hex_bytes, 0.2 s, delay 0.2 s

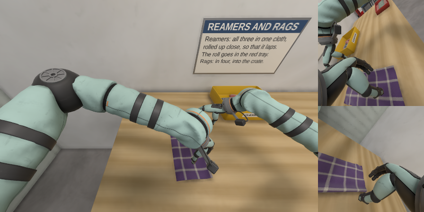R 206 394 368, -15 99 4, -80 -14 58, 50, tips 13 8 105, 18 70 105, 3 71 105. L 143 395 199, -10 99 -11, -81 -14 -57, 50, tips 13 -8 105, 18 -71 105, 3 -70 105. Base. Head 0 30. Camera 491, 0 64 77, 100 0 0

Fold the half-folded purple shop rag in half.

8667B180F82880896861680080080080080080080080080076081980786B8436A361E800800800800800800800800800800800800800800
